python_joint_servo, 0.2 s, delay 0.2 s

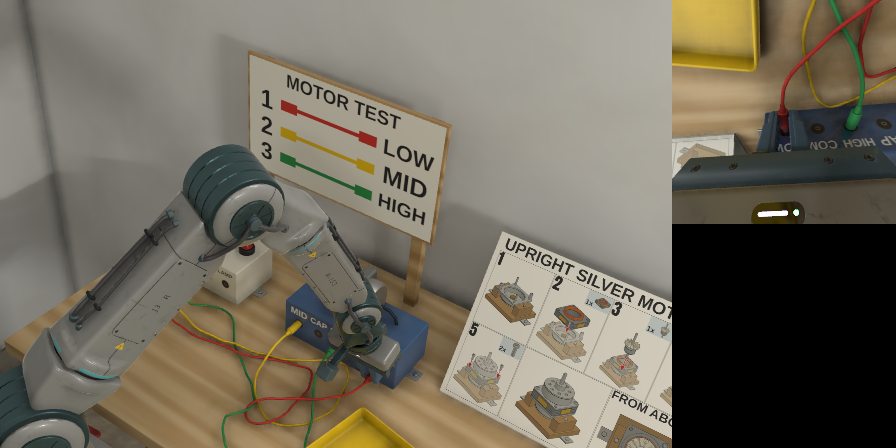R joints 31 39 9 111 12 12 -36, 567 -198 828, 34 -1 -94, 2 100 0, 12. Torso joints 499. Base. Camera -341 -670 1901, 68 42 -60, 56 -83 5
arm.servo_j([0.544, 0.679, 0.149, 1.944, 0.213, 0.214, -0.628])
arm.gripper.move(0.012)
torso.move(0.499)
base.move(0.000, 0.000, 0.000)

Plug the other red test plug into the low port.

arm.servo_j([0.521, 0.699, 0.136, 1.901, 0.212, 0.232, -0.616])
arm.gripper.move(0.000)
